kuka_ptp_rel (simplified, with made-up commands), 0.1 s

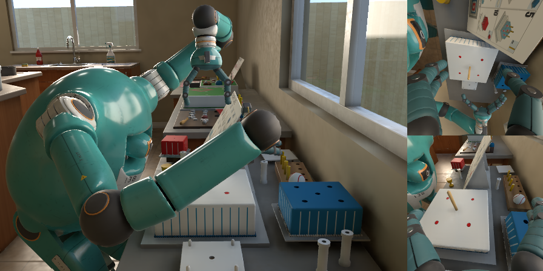R joints 75 60 -18 96 130 -89 31, 466 -112 212, -33 84 -44, 93 37 1, 126, tips 0 -97 129, 12 98 132, -12 97 132. L joints 152 73 -75 126 -52 84 110, 340 75 301, 7 -20 -98, 93 36 0, 102, tips 0 60 146, 12 -58 147, -12 -59 147. Torso joints 339. Base. Camera 623 -940 474, -27 93 -26, 96 28 -2

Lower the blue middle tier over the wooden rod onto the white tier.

R: PTP_REL {A1 4.07, A2 -1.52, A3 -1.88, A4 -4.55, A5 -2.32, A6 -3.94, A7 -3.81}
L: GRIP(126.1)
L: SET_thumb({thumb_x 0.0, thumb_y 8.8, thumb_z -4.7})
L: SET_index({index_x 0.0, index_y -12.5, index_z -5.9})
L: SET_middle({middle_x 0.0, middle_y -11.7, middle_z -5.8})
